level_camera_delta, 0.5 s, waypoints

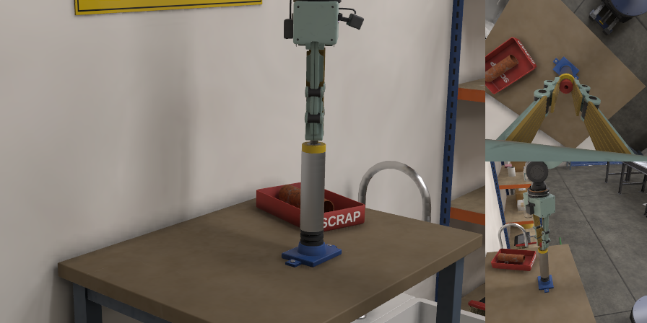R 140 307 1543, 0 100 0, -14 0 -99, 28. Camera 577, 0 24 97, 100 0 0

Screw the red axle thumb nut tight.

R500500500500547500472
